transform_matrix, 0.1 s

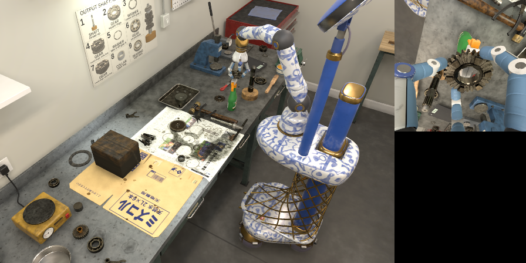R 468 -109 264, 0 2 -100, 100 -1 0, 67, tips 0 -31 144, 45 15 146, -45 16 146. Base. Camera -254 1386 1248, 42 -62 -66, -82 -57 1
matrix: 0.013 1.000 -0.002 0.468 1.000 -0.013 0.015 -0.109 0.015 -0.002 -1.000 0.264; gripper: 0.067; thumb: 0.000 -0.031 0.144; index: 0.045 0.015 0.146; middle: -0.045 0.016 0.146
base: 0.000 0.000 0.000

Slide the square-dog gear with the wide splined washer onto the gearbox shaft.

matrix: 0.160 0.987 0.004 0.464 0.987 -0.160 0.008 -0.164 0.008 0.003 -1.000 0.265; gripper: 0.052; thumb: 0.000 -0.029 0.143; index: 0.012 0.009 0.138; middle: -0.011 0.009 0.138
